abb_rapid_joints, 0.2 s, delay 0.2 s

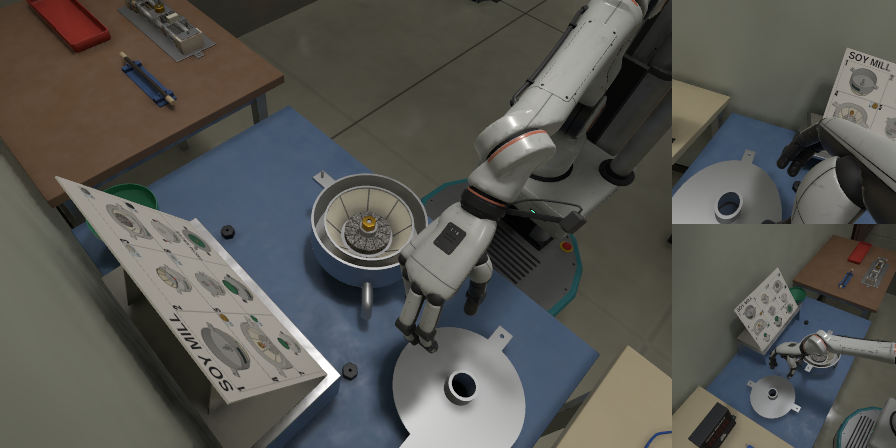R joints -12 11 95 -3 40 8, 700 198 213, 1 31 -95, 100 -7 -1, 74, tips 21 19 176, 33 114 178, 9 114 178, -14 57 94, -30 56 84. Torso joints 344. Base. Camera 1032 284 888, -37 -42 -83, -78 62 4
MoveAbsJ [-12.2,11.5,94.5,-3.5,40.0,7.9], vmax, fine, tool0;
g_MoveTo 73.9;
Set_thumb [21.0,18.7,176.2];
Set_index [33.5,114.1,177.7];
Set_middle [9.0,113.7,177.6];
Set_ring [-13.7,56.9,93.5];
Set_little [-30.0,55.8,84.4];
Set_torso [343.5];
Set_base [0.0,0.0,0.0];

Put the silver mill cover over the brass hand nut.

MoveAbsJ [-12.0,19.5,95.3,28.9,35.2,-24.4], vmax, fine, tool0;
g_MoveTo 73.7;
Set_thumb [21.1,18.8,176.2];
Set_index [33.5,114.2,177.7];
Set_middle [9.0,113.8,177.6];
Set_ring [-13.8,56.8,93.6];
Set_little [-30.0,55.7,84.1];
